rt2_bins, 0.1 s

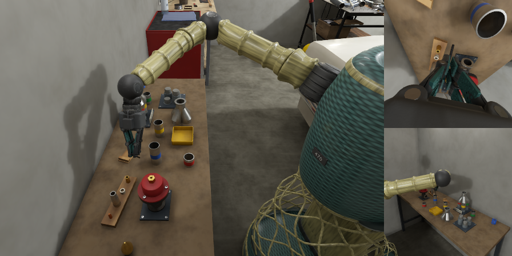R 771 -232 145, 11 42 -90, -94 35 5, 5. Camera 688 373 735, -17 -75 -64, -98 22 0

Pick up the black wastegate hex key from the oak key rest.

0 121 143 138 154 117 132 255
